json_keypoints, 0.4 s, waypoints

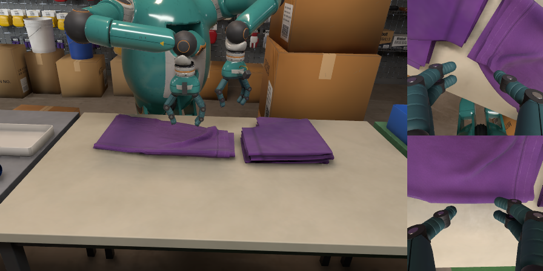R 475 -219 123, 1 1 -100, 55 84 1, 57, tips 0 -37 145, 12 37 147, -12 37 147. L 455 -14 139, 0 0 -100, -15 -99 0, 57, tips 0 38 145, 12 -36 146, -12 -36 146. Base. Camera 1245 -699 533, -72 52 -46, 57 82 3
{"right": {"points": [473.7, -220.5, 243.4, 453.5, -251.5, 122.9, 495.9, -186.9, 123.9], "thumb": [0.0, -37.5, 145.3], "index": [11.5, 36.9, 146.6], "middle": [-11.5, 36.6, 146.8]}, "left": {"points": [455.4, -14.9, 258.9, 449.1, -52.5, 138.8, 460.8, 23.6, 139.1], "thumb": [0.0, 37.6, 145.3], "index": [11.5, -36.4, 146.1], "middle": [-11.5, -36.4, 146.0]}, "base": [0.0, 0.0, 0.000]}

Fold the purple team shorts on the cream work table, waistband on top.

{"right": {"points": [492.3, -208.1, 238.6, 471.5, -240.2, 118.4, 513.6, -174.9, 118.8], "thumb": [0.0, -37.8, 145.3], "index": [11.5, 37.3, 146.9], "middle": [-11.5, 36.7, 147.0]}, "left": {"points": [442.9, -14.0, 255.8, 453.6, -51.0, 135.7, 431.2, 23.2, 135.9], "thumb": [0.0, 37.9, 145.4], "index": [11.5, -36.8, 146.2], "middle": [-11.5, -36.7, 146.0]}, "base": [0.0, 0.1, 0.000]}
